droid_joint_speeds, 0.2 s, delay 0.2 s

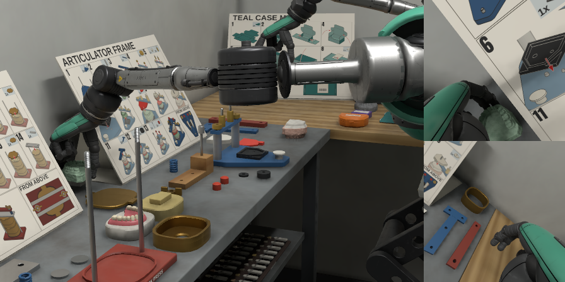R joints 129 88 -106 105 82 -67 19, 521 -430 174, 0 -2 -100, 100 -1 0, 68, tips 15 5 124, 24 88 125, 7 89 126, -10 40 65, -21 39 59. L joints 100 31 -100 56 75 -50 35, 740 227 42, -1 -1 -100, -100 -4 1, 53, tips 15 -14 125, 24 -81 126, 6 -81 125, -10 -42 56, -22 -42 51. Torso joints 197. Base. Camera -33 1378 479, 37 -89 -27, -93 -38 -1

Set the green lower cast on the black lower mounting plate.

[-0.01, 0.00, 0.00, -0.01, 0.00, 0.01, 0.00, 0.29, 0.000, 0.000, 0.000, 0.000, 0.000, 0.000, 0.000, 0.000, 0.000, 0.000, 0.000, 0.000, 0.000, 0.000, 0.000, 0.36, 0.48, -0.20, 1.21, -0.49, -0.61, 1.34, 0.61, 0.000, 0.000, 0.000, 0.000, 0.000, 0.000, 0.000, 0.000, 0.000, 0.000, 0.000, 0.000, 0.000, 0.000, 0.000, 0.001, 0.000, 0.000, 0.00]
